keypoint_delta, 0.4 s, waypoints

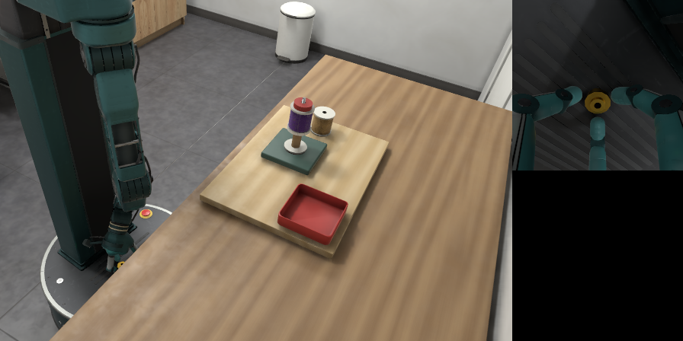R -348 1251 924, 0 100 0, 32 0 95, 39, tips 0 -29 152, 23 13 151, -23 13 151. Base. Camera 1520, 6 65 76, 100 -9 0

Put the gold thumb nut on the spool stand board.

R500503500506499518494499481t500511501i491494501m507496501 B500500500
